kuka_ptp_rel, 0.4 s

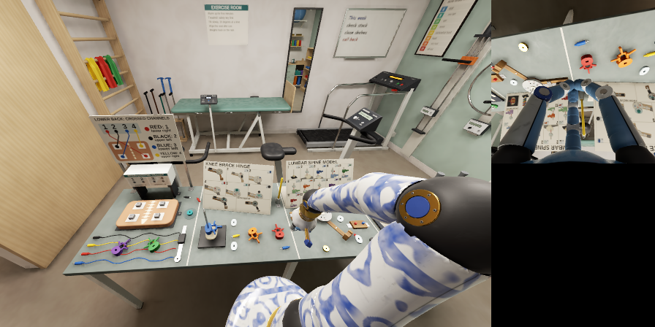R joints 90 16 70 140 -36 24 -37, 376 -139 215, 24 -8 -97, 68 73 11, 0, tips 0 -6 148, 7 5 148, -8 5 147. Torso joints 575. Base. Camera 25 139 853, 78 -12 -61, -15 -99 0

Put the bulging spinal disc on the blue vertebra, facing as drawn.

PTP_REL {A1 -0.29, A2 14.30, A3 -11.00, A4 -10.66, A5 -11.74, A6 6.09, A7 -9.13}
GRIP(0.0)
SET_thumb({thumb_x 0.0, thumb_y 1.9, thumb_z -1.0})
SET_index({index_x -2.3, index_y -1.1, index_z -0.9})
SET_middle({middle_x 2.3, middle_y -1.2, middle_z -0.9})
